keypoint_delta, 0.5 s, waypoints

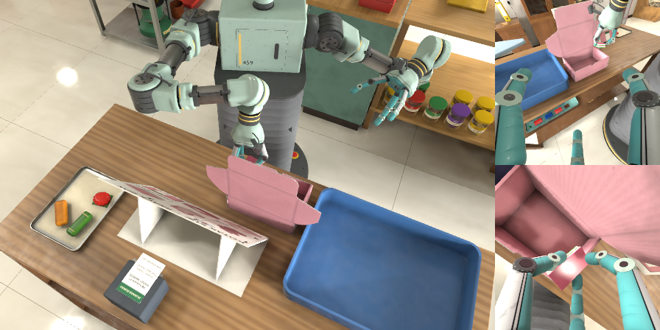R -4 917 641, -7 93 -36, -97 1 22, 35, tips 0 -27 146, 19 11 145, -24 13 146. L 379 815 774, -70 46 -54, -71 -37 61, 142, tips 0 82 147, 71 -41 147, -71 -41 147. Base. Camera 1060, 0 82 57, 100 0 0

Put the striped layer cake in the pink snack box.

R545556472444509526475495524t500503499i500500500m504496499 L500499500 B500500500
